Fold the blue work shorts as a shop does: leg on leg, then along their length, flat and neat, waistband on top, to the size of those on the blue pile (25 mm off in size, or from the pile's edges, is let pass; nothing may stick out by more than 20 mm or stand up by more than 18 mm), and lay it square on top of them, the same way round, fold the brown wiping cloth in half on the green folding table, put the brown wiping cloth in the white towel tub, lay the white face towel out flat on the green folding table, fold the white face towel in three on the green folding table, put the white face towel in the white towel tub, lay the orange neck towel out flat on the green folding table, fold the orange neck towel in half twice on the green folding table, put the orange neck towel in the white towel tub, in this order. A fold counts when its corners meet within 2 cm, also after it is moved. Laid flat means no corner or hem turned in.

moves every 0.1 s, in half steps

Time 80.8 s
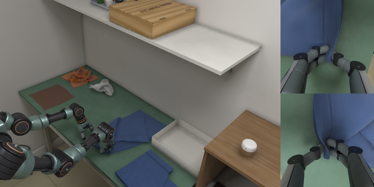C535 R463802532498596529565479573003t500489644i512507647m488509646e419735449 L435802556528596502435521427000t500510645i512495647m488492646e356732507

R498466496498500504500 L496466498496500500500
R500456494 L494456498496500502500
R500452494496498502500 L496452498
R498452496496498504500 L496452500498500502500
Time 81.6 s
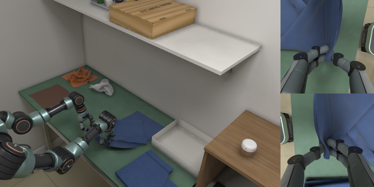C535 R463783531493596525565485574002t500489644i512507647m488509646e420733451 L434783556526597497435515425000t500510645i512495647m488492646e357730507

R500450496496500502500 L496452500498500502500
R500448498496500502500 L496450502496500504500
R500450496496500504500 L496450502
R502450498 L496452502498500502500
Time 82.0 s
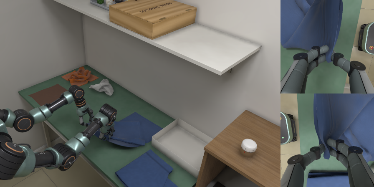C535 R463773531491597523566488575002t500489644i512507647m488509646e422730453 L434773556524597494435512425000t500510645i512495647m488492646e359728508

R502450498498500502500 L498452502498500502500
R502450500 L500450506
R506450502 L500452506
R508452504 L502452510
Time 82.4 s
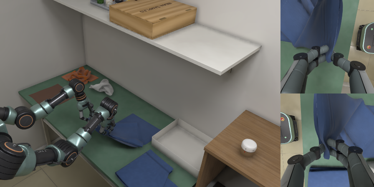C535 R463763532490597523566489575002t500489644i512507647m488509646e424727456 L435763557523597493435511425000t500510645i512495647m488492646e361724510

R510452506 L506454512
R510456508 L506456512
R510460508 L506460512
R508468504 L504470508
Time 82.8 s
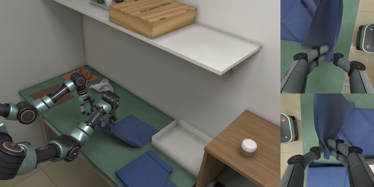C535 R465755534490597522566489575002t500489644i512507647m488509646e426722458 L437755560523597494435511425000t500510645i512495647m488492646e363719514

R506476502 L500480506
L498488504
L496492502
R500496496 L496496500
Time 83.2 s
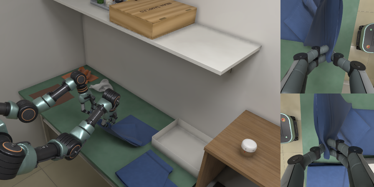C535 R466753535490597522566489575002t500489644i512507647m488509646e427720459 L437753560523597493435511425000t500510645i512495647m488492646e364717515

hold
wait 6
R502488498500500498500 L498490502
R504478502502500496500 L500480506504502498500
R508468506504500494500 L504470510506502496500
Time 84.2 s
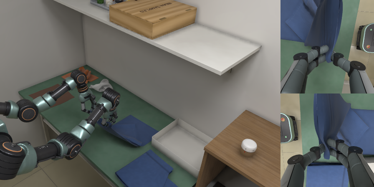C535 R466752536491597523565488575002t500489644i512507647m488509646e427719460 L438752560524597494434512425000t500510645i512495647m488492646e364716515

R512458510506500494500 L508460514506500494500
R514450512508500494500 L510452518508500494500
R518448514508500492500 L512448520510500492500
R520448518508500492500 L514448520510500492500
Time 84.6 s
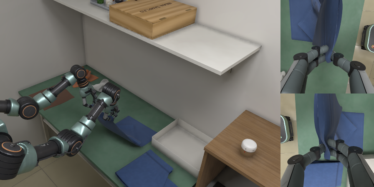C535 R469743539495596528565482574002t500489644i512508647m488509646e429715461 L441743564528596499435519426000t500510645i512495647m488492646e366713516

R520450518508500492500 L516450522508500492500
R522450520510500490500 L516452524510500492500
R522452520512502488500 L518454526512500490500
R524454522512502488500 L520454526512500488500
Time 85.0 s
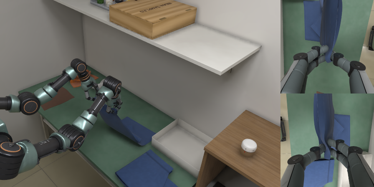C535 R474733544501594535564472572002t500489644i512508647m488509646e431710463 L446733569534594506436527428000t500510645i512495647m488492646e367707519

R524454524512500488500 L519456528514498488500
R526454526514500488500 L519458530514498488500
R528456527514500488500 L521458530514500488500
R526462524512500488500 L521464528512500490500
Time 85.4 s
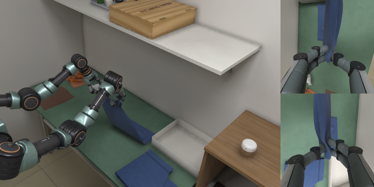C535 R480725551509590543561461569002t500489644i512508647m488509646e433705465 L451725575542590514439539431000t500509645i512495647m488492646e368702521

R524468522510500490500 L520468526510500490500
R518474516508500492500 L514476520508500492500
R512480510506500494500 L508482514508500496500
R506486502 L500488508
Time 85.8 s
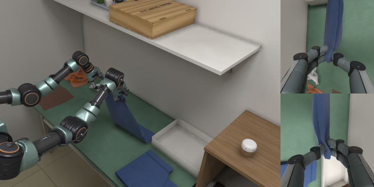C535 R483720555513587548559455567002t500489644i512508647m488509646e434700466 L455720580546587519441546433000t500509645i512495647m488492646e369697522

L496492502502500498500
hold
hold
hold
R500494496 L496496500
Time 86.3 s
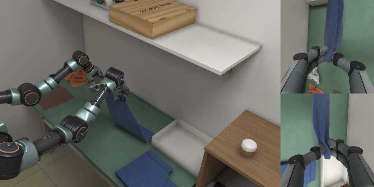C535 R484720556513586548558454567002t500489644i512508647m488509646e434700466 L455719580547586520442547434000t500509645i512495647m488492646e369697523

R500486496e502486500 L496488500e500482504
R500472496e502472500 L496474500e500468504
R500460496e502460500 L494462500e500458504
R500450494e504452500 L494452500e500450506
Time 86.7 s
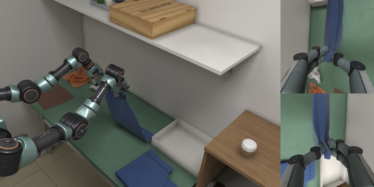C535 R484714556513586549558454567002t500489644i512508647m488509646e434696466 L456714581547586520442547434000t500509645i512495647m488492646e369693523

R498446494e504450502 L494448500e500446506
R500450496e504450502 L494452500e500450506
R500454496e502454502 L494456500e500452504
R500456496e502454500 L494456502e500452504
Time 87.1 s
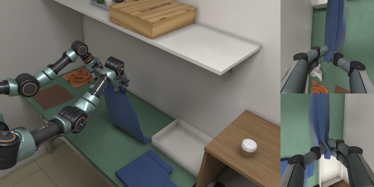C535 R484704555513586549558454567002t500489644i512508647m488509646e435687466 L456704580547586520442547434000t500509645i512495647m488492646e369684523

R500456496e502454500 L494458500e500452504
R500456496e502454500 L494458500e500452504
R500454496e502452500 L494456500e500450504
R500452496e502452500 L494454500e500450504
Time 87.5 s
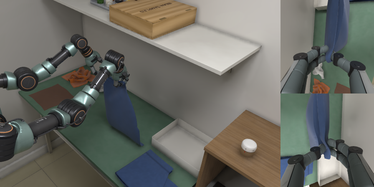C535 R484695556513586549558454567002t500489644i512508647m488509646e435678466 L456695580547586520442547434000t500509645i512495647m488492646e369675523

R500456496e502454500 L494458500e500452504
R500454496e502454500 L494456500e500452504
R500458496e502456500 L494460500e500454504
R500456496e502456500 L494458500e500452504
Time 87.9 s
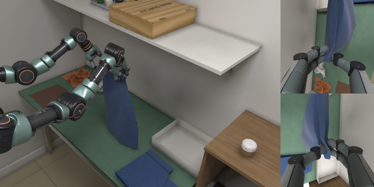C535 R484687556513586548558454567002t500489644i512508647m488509646e435669466 L456687580547586520442547434000t500509645i512495647m488492646e369666523

R500456494e502454500 L494458500e500452504
R500454494e502454500 L494458500e500450504
R500454496e502452500 L494458500e500450504
R500462496e502456500 L494464500e500454504
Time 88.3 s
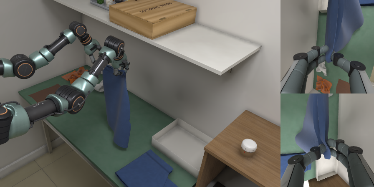C535 R484678556513586549558454567002t500489644i512508647m488509646e435660466 L456678580547586520442547434000t500509645i512495647m488492646e369657523

R500470496e502464500 L494472500e498462504
Re502478500 L494484500e498474504
R500492496
hold
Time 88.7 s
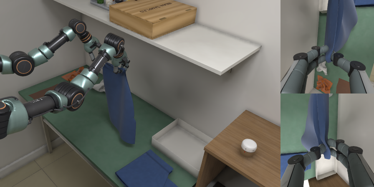C535 R484676556513586548558454567002t500489644i512508647m488509646e434656466 L456676580547586520442547434000t500509645i512495647m488492646e369653523

hold
hold
hold
hold
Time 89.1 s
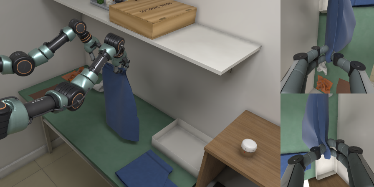C535 R484676556513586548558454567002t500489644i512508647m488509646e434656466 L456676581547586520442547434000t500509645i512495647m488492646e369654523

R498494494
hold
hold
hold
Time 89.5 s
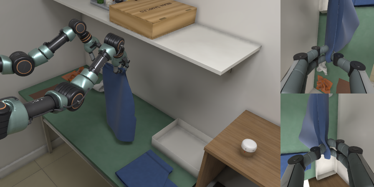C535 R484676556513586548558454567002t500489644i512508647m488509646e434656466 L456676580547586520442547434000t500509645i512495647m488492646e369654523

hold
hold
hold
hold
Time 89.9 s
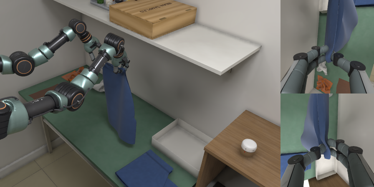C535 R484676556513586548558454567002t500489644i512508647m488509646e434656466 L456676581547586520442547434000t500509645i512495647m488492646e369654523

hold
hold
hold
hold
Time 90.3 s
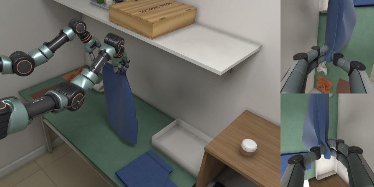C535 R484676556513586548558454567002t500489644i512508647m488509646e434656466 L456676581547586520442547434000t500509645i512495647m488492646e369654523

hold
hold
hold
hold
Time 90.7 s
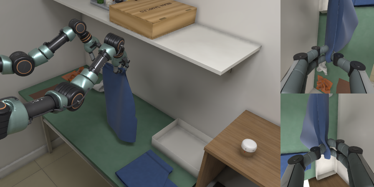C535 R484676556513586548558454567002t500489644i512508647m488509646e434656466 L456676581547586520442547434000t500509645i512495647m488492646e369654523

hold
hold
hold
hold
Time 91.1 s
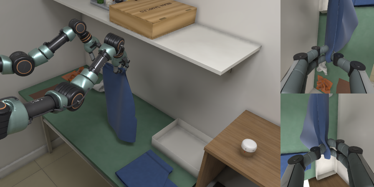C535 R484676556513586548558454567002t500489644i512508647m488509646e434656466 L456676581547586520442547434000t500509645i512495647m488492646e369654523

hold
hold
hold
hold
